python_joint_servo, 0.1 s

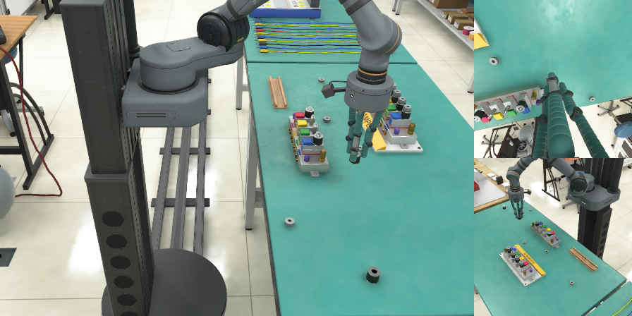R joints -29 64 36 98 -13 52 -79, 520 -149 108, 1 0 -100, 49 -87 1, 24. Torso joints 803. Base. Camera 165 -1079 759, 5 81 -58, 100 -5 3
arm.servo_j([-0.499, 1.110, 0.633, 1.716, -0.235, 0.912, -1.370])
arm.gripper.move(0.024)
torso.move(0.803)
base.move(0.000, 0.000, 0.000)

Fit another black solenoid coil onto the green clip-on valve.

arm.servo_j([-0.614, 1.153, 0.512, 1.860, -0.235, 0.901, -1.294])
arm.gripper.move(0.019)
